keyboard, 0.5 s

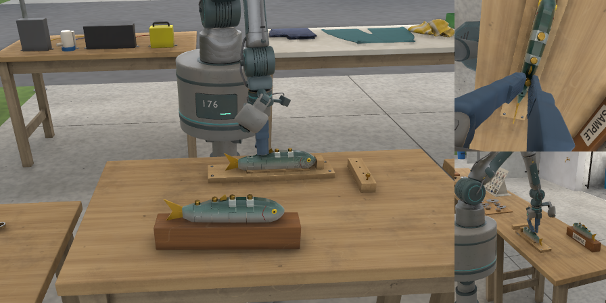R 88 548 1136, 5 100 -5, 5 -5 -100, 10. Base. Camera 631, -1 44 90, 100 2 0

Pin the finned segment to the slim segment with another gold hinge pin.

> a1 f2 z16
